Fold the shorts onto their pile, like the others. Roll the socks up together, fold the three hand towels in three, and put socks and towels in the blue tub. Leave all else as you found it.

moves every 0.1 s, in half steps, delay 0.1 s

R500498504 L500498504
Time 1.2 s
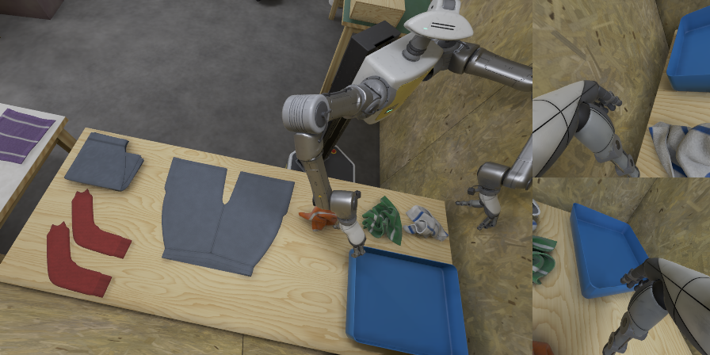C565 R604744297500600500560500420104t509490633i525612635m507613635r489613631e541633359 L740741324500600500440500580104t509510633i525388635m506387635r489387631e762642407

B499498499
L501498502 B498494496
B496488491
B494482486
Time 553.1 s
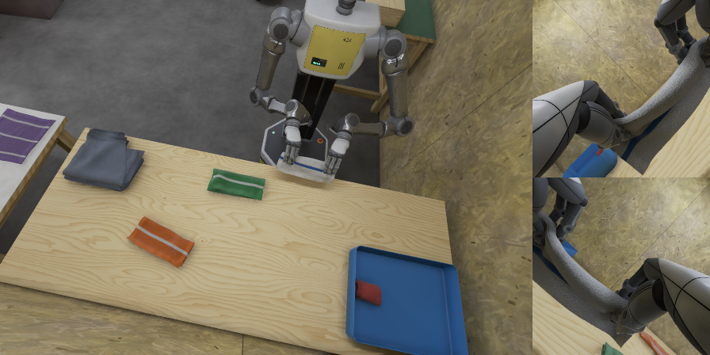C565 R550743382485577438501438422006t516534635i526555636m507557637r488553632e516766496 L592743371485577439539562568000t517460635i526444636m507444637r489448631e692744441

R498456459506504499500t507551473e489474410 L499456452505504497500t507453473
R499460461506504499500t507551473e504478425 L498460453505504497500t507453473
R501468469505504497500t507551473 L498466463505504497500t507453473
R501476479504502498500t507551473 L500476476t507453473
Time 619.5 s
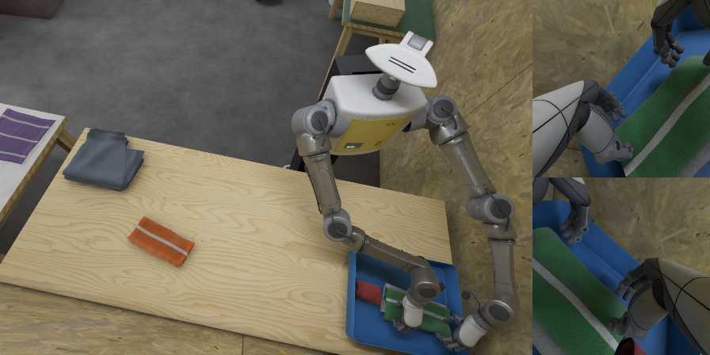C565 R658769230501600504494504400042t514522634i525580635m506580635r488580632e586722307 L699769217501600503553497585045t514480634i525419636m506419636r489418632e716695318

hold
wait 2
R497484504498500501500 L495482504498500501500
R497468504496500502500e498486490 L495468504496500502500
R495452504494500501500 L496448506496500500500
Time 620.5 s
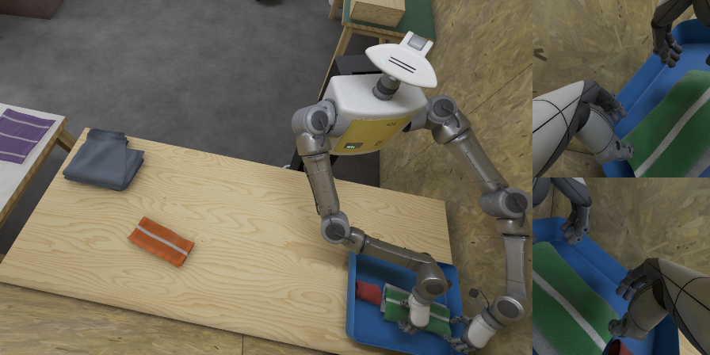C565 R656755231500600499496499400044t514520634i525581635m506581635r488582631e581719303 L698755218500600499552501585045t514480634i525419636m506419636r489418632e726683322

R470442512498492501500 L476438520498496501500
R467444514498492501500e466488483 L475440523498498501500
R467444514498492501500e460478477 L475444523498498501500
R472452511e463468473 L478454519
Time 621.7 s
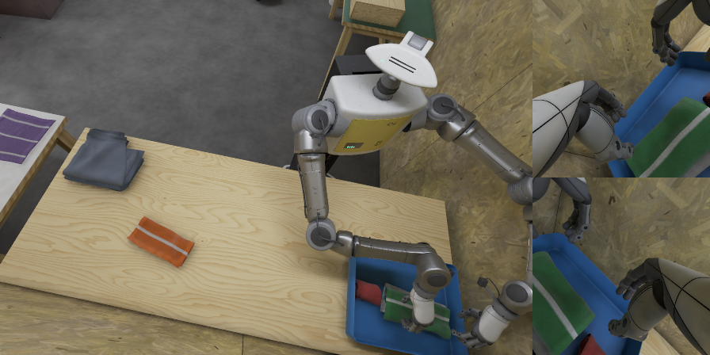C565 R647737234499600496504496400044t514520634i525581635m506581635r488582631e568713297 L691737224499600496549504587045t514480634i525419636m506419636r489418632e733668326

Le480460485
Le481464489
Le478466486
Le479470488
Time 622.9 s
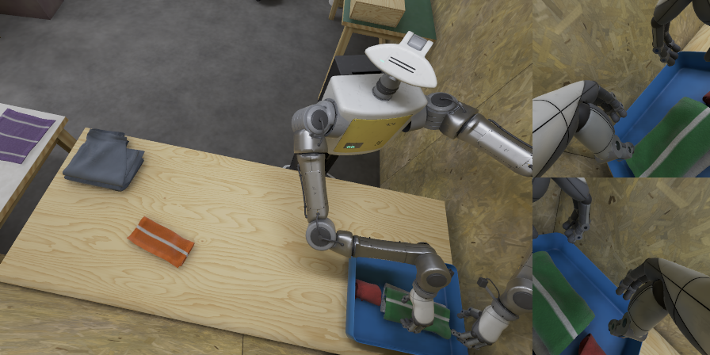C565 R647737234499600496504496400044t514520634i525581635m506581635r488582631e568714297 L691737223499600496550504587045t514480634i525419636m506419636r489418632e723645321

Le470482488
Li500499500m500499500e468486484
R489500505500498500500t499496500i500504500m500504500r500504500 L489500510500498500500t499504500i500496500m500496500r500496500
R474502510500496500500t499493500i500507500m500508500r500507500 L476502520500494500500t499507500i500492500m500493500r500493500
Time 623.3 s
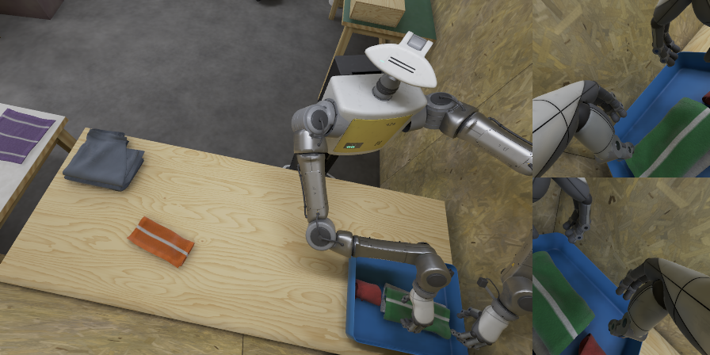C565 R647737234499600496504496400044t514520634i525581635m506581635r488582631e568714297 L691737223499600496550504587045t514480634i525419636m506419636r489418632e718640319

R455508517500492500500t498490500i500510500m500510500r500510500 L460506532502488499500t498510500i500490500m500490500r500490500
R440510522502486499500t499491500i500509500m500509500r500509500 L443508544502484499500t499509500i500491500m500491500r500491500
R428514525503484501500 L434512553502482499500
R425514524503484501500e419518511 L431514555502480499500
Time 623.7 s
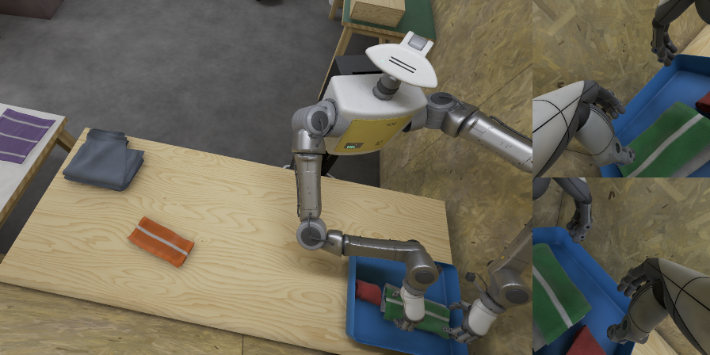C565 R639739237499600497511497401064t512511634i525591635m506591635r488592632e559718298 L683739229499600497543503590064t512489634i525409636m506408636r488408632e718637321

R428514525502484499500e420514513 L432514554502480499500
R430514524502484499500 L434514553503482501500e502516495
R430514524503486501500 L434514553503482501500e506526495
R430514524504486500500 L437516554502482499500e502534490
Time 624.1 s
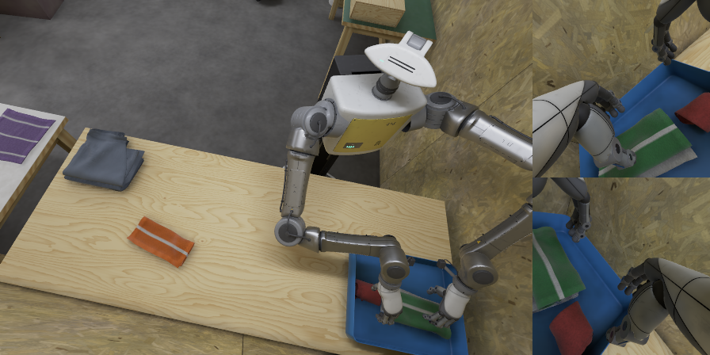C565 R622743242500600497524497403069t512509634i525593635m506593635r488594632e537722303 L667742242500600499528501596069t512492634i525406636m506406636r488406632e720639321

R430514524504484500500 L434516553502482499500
R428514525503484501500 L434514553503482501500
R438512523502486499500 L443512547503484501500
R453510518502490499500 L455510537502488499500
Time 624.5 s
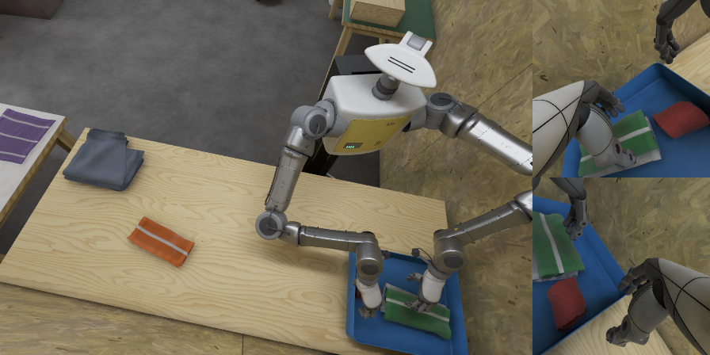C565 R607746247500600499535499406069t512509634i525593635m506593635r488594631e521724309 L654746253500600500514500599069t512492634i525406636m506406636r488406632e718643318

R473506513 L475506523500492500500
R489500505501498502500 L490502511
hold
R503498501500500500500 L503498501
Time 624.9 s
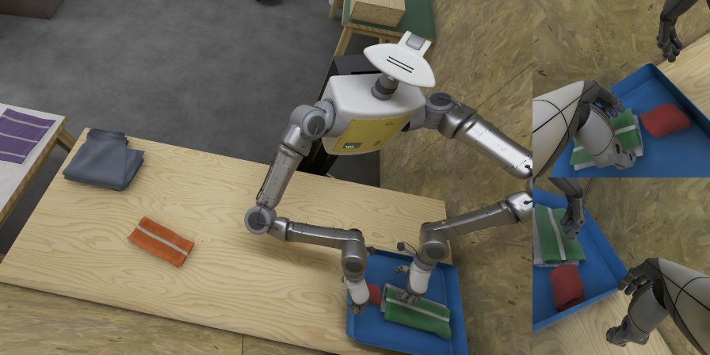C565 R602747249500600500538500408069t512509634i525593635m506593635r488594631e517724311 L649747257500600500509500600069t512492634i525406636m506406636r488406632e716644317

hold
hold
hold
hold
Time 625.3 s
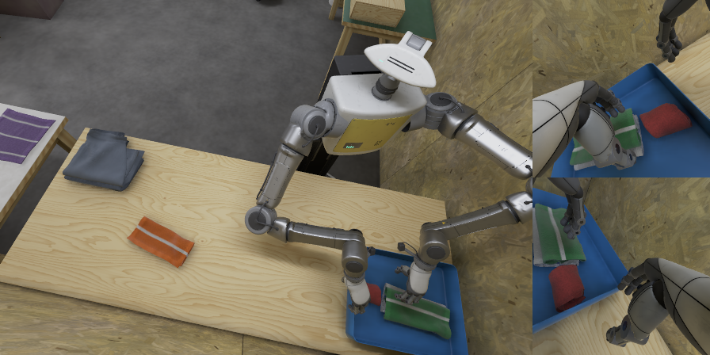C565 R602747249500600500538500408069t512509634i525593635m506593635r488594631e517724311 L649747256500600500509500600069t512492634i525406636m506406636r488406632e716644317

R504498503 L504500498
hold
hold
hold
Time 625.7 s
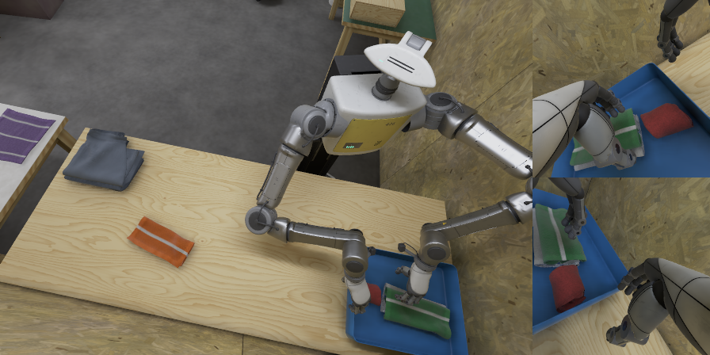C565 R603747249500600500538500408069t512509634i525593635m506593635r488594631e517724311 L650747256500600500509500600069t512492634i525406636m506406636r488406632e716644317

B500499499
B499494496
B497486492
B495478487
B494470481
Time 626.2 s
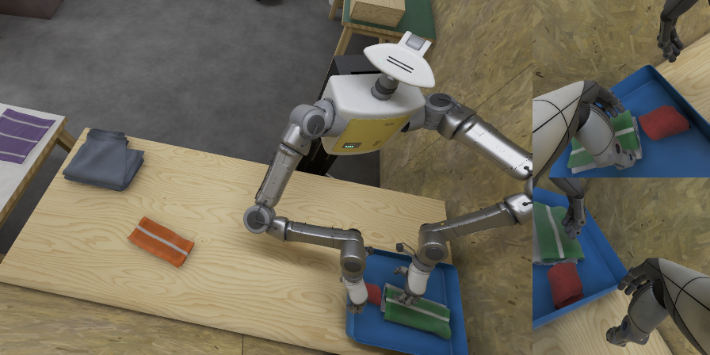C565 R597747249499600500537500407069t512509634i525593635m506593635r488594631e510724313 L644747255499600500511500599069t512492634i525406636m506406636r488406632e709645315

B492462476
B490455472
B489449468
B488443464
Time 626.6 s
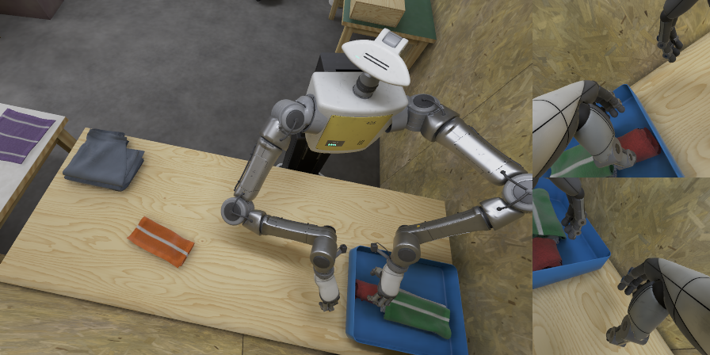C565 R572747251500600500531500405069t512509634i525593635m506593635r488594631e491724320 L619747255499600500517500599069t512492634i525406636m506406636r488406632e690644310

B487439462
B485435459
B484432457
B484430456
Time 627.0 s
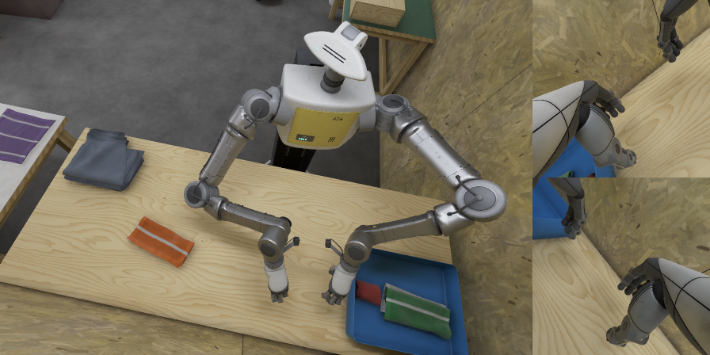C565 R528747259500600500520500402069t512509634i525593635m506593635r488594631e455724336 L575747256499600501528500596069t512492634i525406636m506406636r488406632e652644304

B484429456
B484430456
B484431456
L504498503500500500500 B484433457
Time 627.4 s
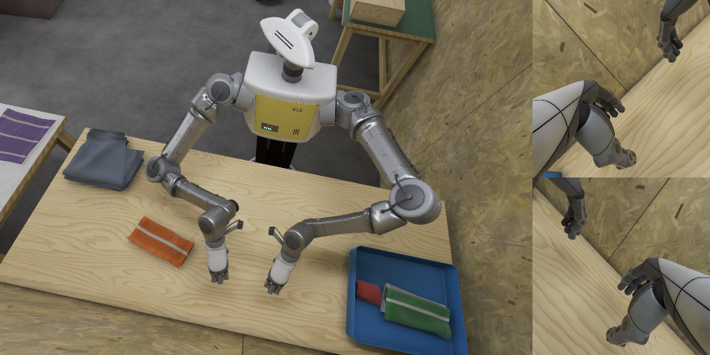C565 R471747276500600500505500400069t512509634i525593635m506593635r488594631e407724366 L518747267500600501542500591069t512492634i525406636m506406636r488406632e595644303

B485436460
B487440463
B488445465
B489451469
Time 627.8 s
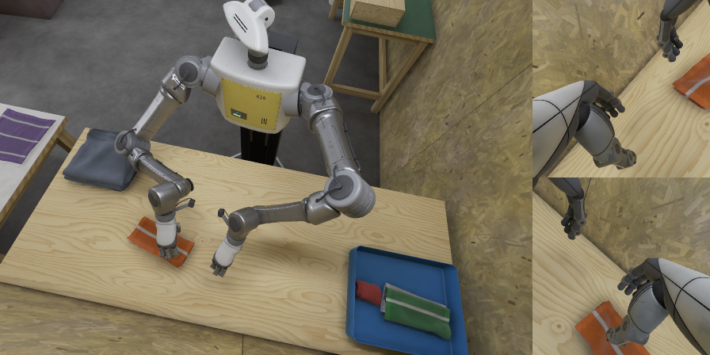C565 R434747294500600500495500400069t512509634i525593635m506593635r488594631e383724386 L479747280500600501551499586069t512492634i525406636m506406636r488406632e565644306

B491457473
B493464477
B494471482
B495479487
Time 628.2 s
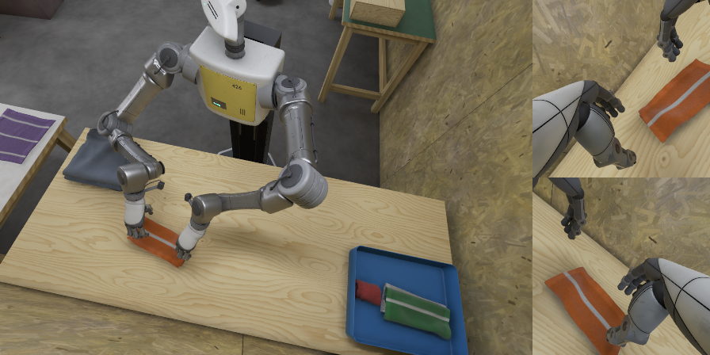C565 R405747310500600500487500401069t512509634i525593635m506593635r488594631e363724406 L449747292500600500558499582069t512492634i525406636m506406636r488406632e538644312

B497488492
L504498500
hold
hold
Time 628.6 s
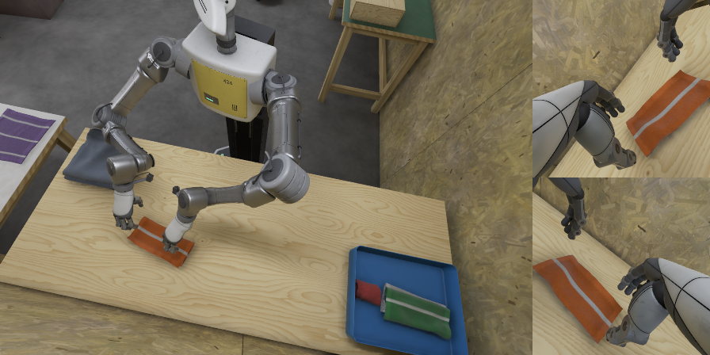C565 R397747316500600500484500401069t512509634i525593635m506593635r488594631e357724413 L440747297500600500560500580069t512492634i525406636m506406636r488406632e529644314

hold
hold
hold
hold
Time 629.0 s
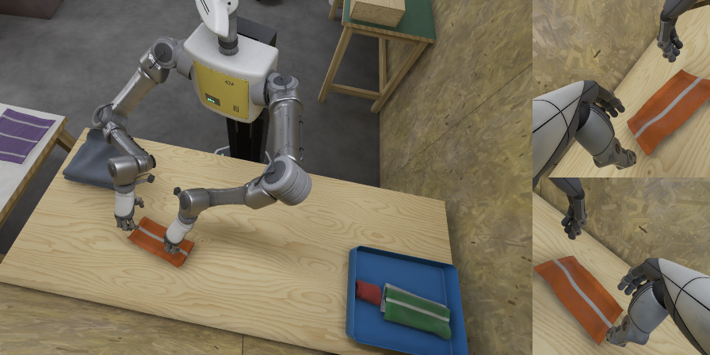C565 R397747315500600500484500401069t512509634i525593635m506593635r488594631e357724413 L440747297500600501560500580069t512492634i525406636m506406636r488406632e529644314

hold
R501512502 L501512502
R497526504 L497526504
R496544506500502500500 L495544503500502500500
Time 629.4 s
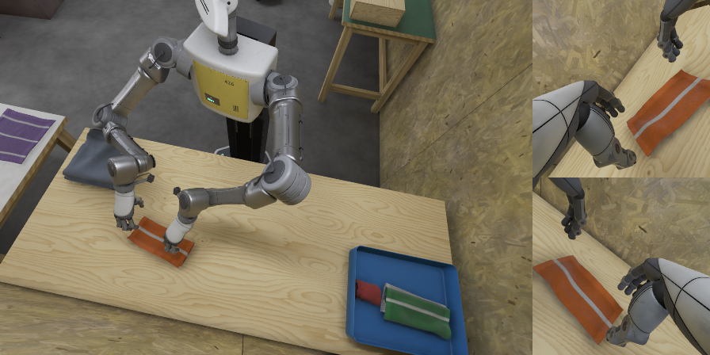C565 R397748316500600500484500401069t512509634i525593635m506593635r488594631e357725413 L440748297500600501560500580069t512492634i525406636m506406636r488406632e529645314

R494556507 L494558501500504500500
R494562507500502500500 L495564503e483556492
R494562507500504500500 L495562503498502501500
R496562506 L493562503498504501500
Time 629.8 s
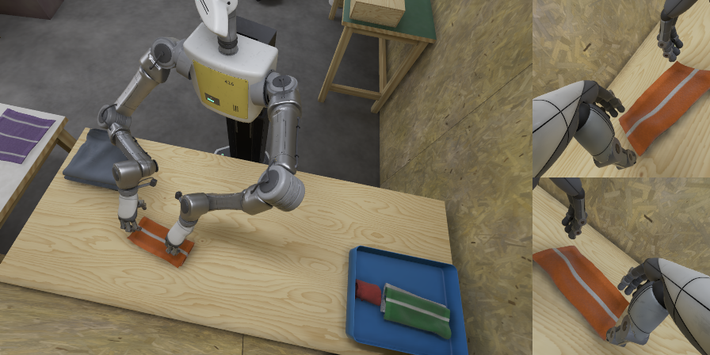C565 R395759317500600500483500401069t512509634i525593635m506593635r488594631e358730418 L439760297500600501561499579069t512492634i525406636m506406636r488406632e526655312

R496562506498504501500 L495562503498504501500
R498564505 L499562503e488560499
R500560504e510516506 L502560504e489556501
R502548504e511512508 L502550504
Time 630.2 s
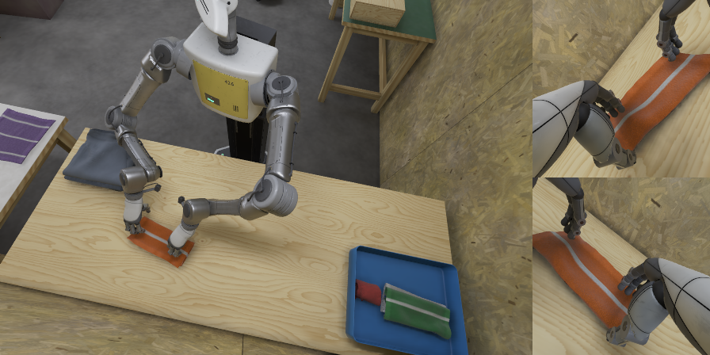C565 R394773317500600500480500402069t512509634i525593635m506593635r488594631e361736422 L437773297500600500563500577069t512492634i525406636m506406636r488406632e524668312

R502534504 L502534504
R502518504 L502518504
Li500501500
hold
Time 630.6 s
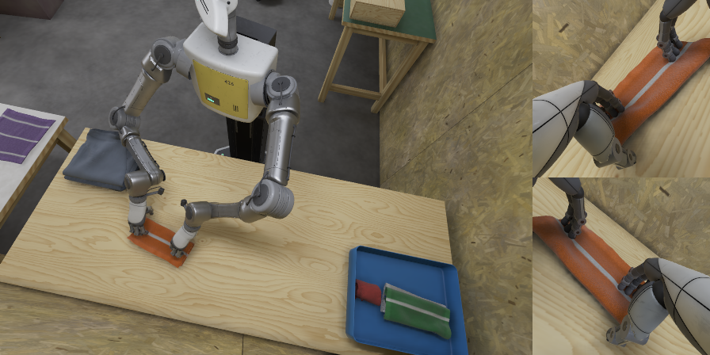C565 R394781318500600500480500402069t512509634i525593635m506594635r488594631e363738424 L437781297500600500563500577070t512492634i525405635m506406636r488406632e523675312

hold
Li500502500m500501500
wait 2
B497500501
Ri500500501 B489499504
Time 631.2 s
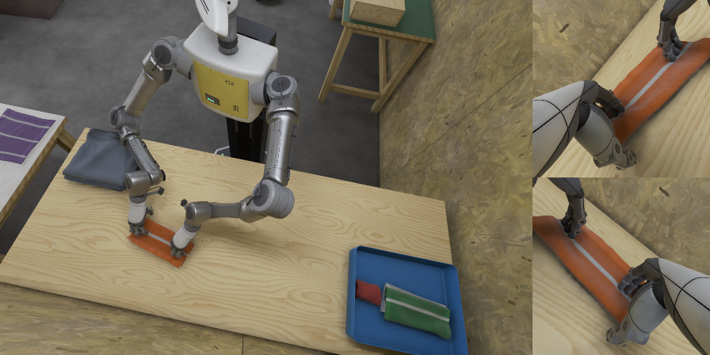C565 R394781318500600500480500402069t512509634i525594635m506594635r488594631e363738424 L437781297500600499563501578070t512492634i525406635m506406635r488406632e523675312

B479497509
B468495513
Li500503500m500501500 B458494517
B450494520
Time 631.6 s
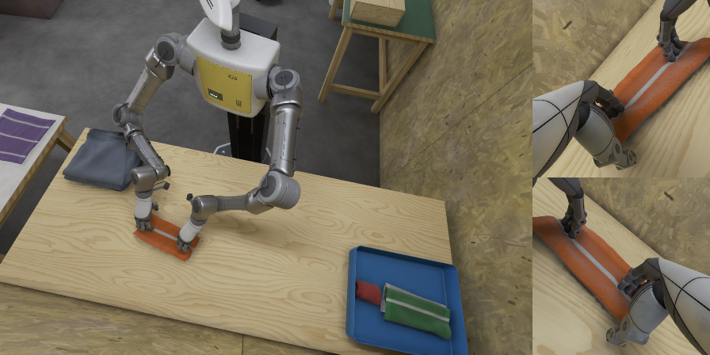C565 R401781325500600500483500401070t512508634i525594636m506594635r488594631e366738429 L444781306500600499561501579070t512492634i525405635m507406635r488406632e529675321

B443493523
Ri500499499m501499500 B438491525
B434490527
B432490528
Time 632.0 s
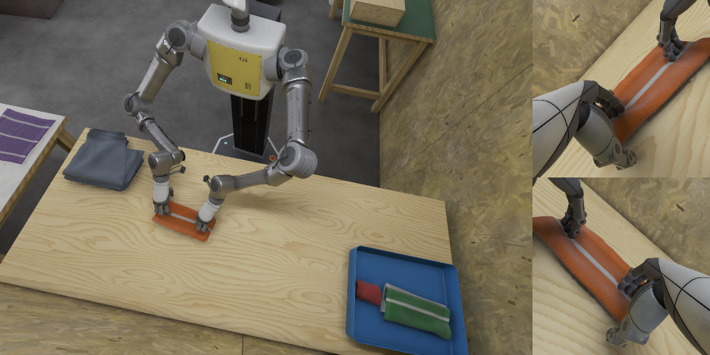C565 R416781344500600500490500400069t512508634i525594636m507594635r488594631e373738444 L461781327500600499555501583069t512492634i525406635m507406635r488406632e543675346

Rm500499500 B432491528
L502500504 B434491527
B438491526
B443492524
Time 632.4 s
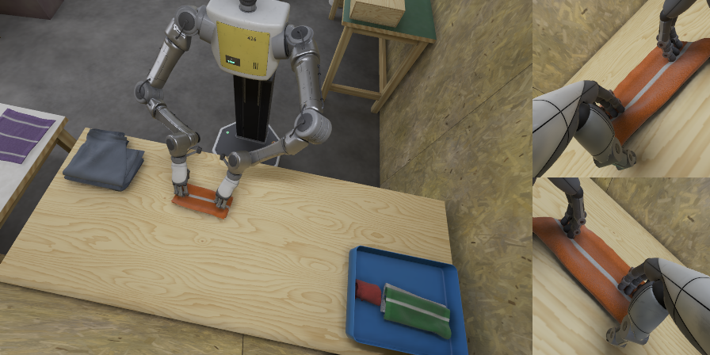C565 R432781366500600500498500400069t512508634i525594635m507594635r488594631e381738463 L478781354500600499548501588069t512492634i525407635m507406635r488406632e558675380

Li500502501 B450493521
Ri501499500 B458495517
B467496513
Li500501500 B477497509
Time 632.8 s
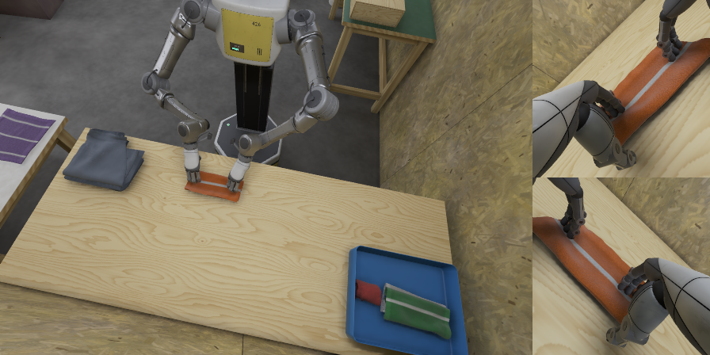C565 R442781383500600499504499400069t512508634i525593635m507593635r488594631e387738477 L489781374500600499543501590069t512492634i525407636m507406635r488406632e568675406

Rm499499500 B488498505
Ri500500501
Ri499500501
hold
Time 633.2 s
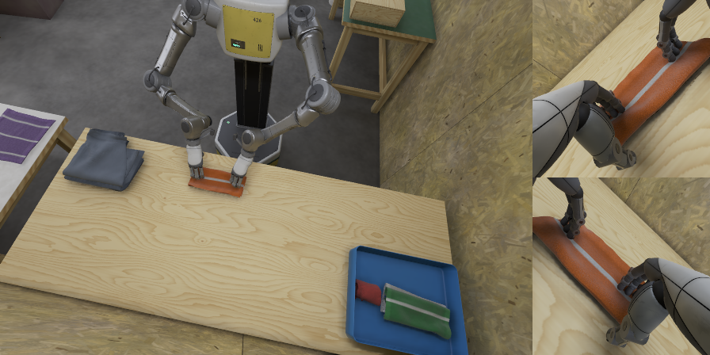C565 R444781387500600500505500400068t512508634i525593636m506593635r488594631e388738481 L491781378500600499542501591068t512492634i525408636m507407635r488406632e570675413

Rm500501500 Li500499499
Li499498499m500498500
hold
Ri500501499m500501500 Li500499500
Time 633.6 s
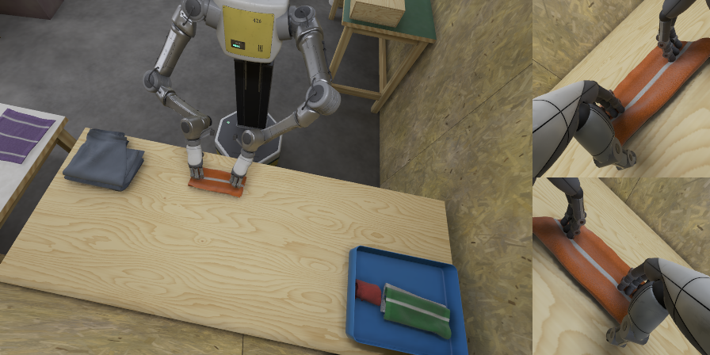C565 R444781387500600499505500400069t512508634i525593636m506593635r488594631e388738482 L491781378500600499542501591069t512492634i524407635m507407635r488406632e571675413

hold
Li500499501
Rm501501500 Lm500499501
R502498504 L502498504
R502498510 L502498510i500499500
R502500519 L502500519
R504500531498500501500 L504502531498500501500i501500500
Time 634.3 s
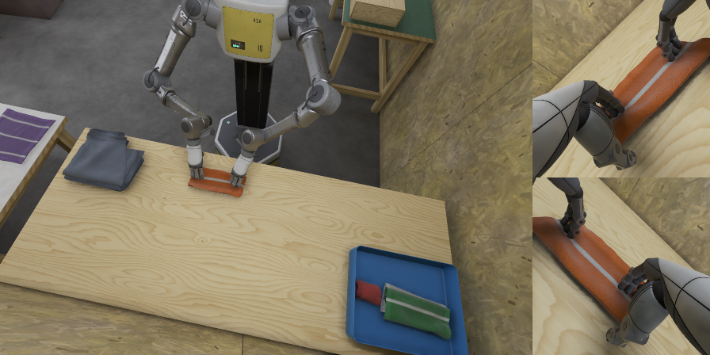C565 R445781387500600500505500400070t512508634i525594635m507595635r488594631e387738482 L491781378500600499542501591070t512492634i524406636m506405636r488406632e571675413

R505500539498498501500i500499500m500499500 L506500541
R507500543 L507500543
R506502541i500499501m500499501 L507502543500498500500i500502500m500501500e503506501
R506502541497500499500 L505504544497498499500e503506501
